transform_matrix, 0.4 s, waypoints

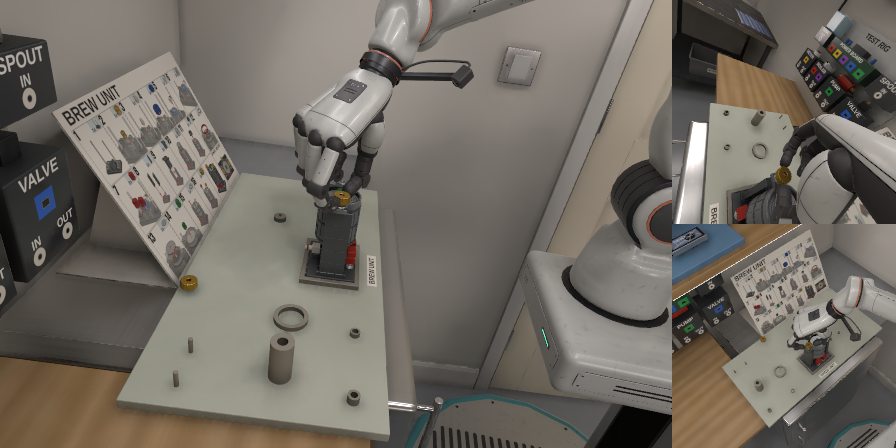R 551 89 1008, 0 0 -100, 55 83 0, 15, tips 19 40 154, 31 89 156, 9 63 99, -14 59 88, -31 57 79. Base. Camera 497 716 1342, 7 -86 -51, -98 -15 12
matrix: -0.833 0.554 0.000 0.551 0.554 0.833 0.000 0.089 0.000 0.000 -1.000 1.008; gripper: 0.015; thumb: 0.019 0.040 0.154; index: 0.031 0.089 0.156; middle: 0.009 0.063 0.099; ring: -0.014 0.059 0.088; little: -0.031 0.057 0.079
base: 0.000 0.000 0.000

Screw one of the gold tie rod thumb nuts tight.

matrix: -0.833 0.554 0.001 0.551 0.554 0.833 -0.001 0.089 -0.001 0.000 -1.000 1.008; gripper: 0.000; thumb: 0.013 0.053 0.153; index: 0.037 0.077 0.154; ring: -0.014 0.059 0.087; little: -0.030 0.057 0.079
